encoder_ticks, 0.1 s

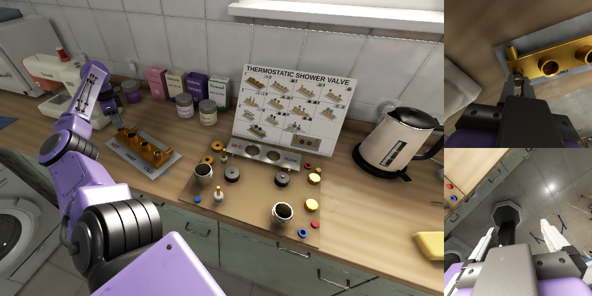R joints 152 65 58 127 -16 -119 97, 354 -235 268, 0 0 -100, 0 -100 0, 94. L joints 141 103 61 48 -70 -122 -31, 226 820 90, 0 0 -100, -31 -95 0, 18. Torso joints 766. Base. Head 47 46. Camera 105 60 603, 47 51 -72, 74 -68 0
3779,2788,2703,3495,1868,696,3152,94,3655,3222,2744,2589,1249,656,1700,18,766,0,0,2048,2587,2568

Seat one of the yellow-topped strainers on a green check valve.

3779,2788,2703,3495,1868,696,3152,94,3654,3227,2727,2590,1246,680,1689,9,766,0,0,2048,2587,2568
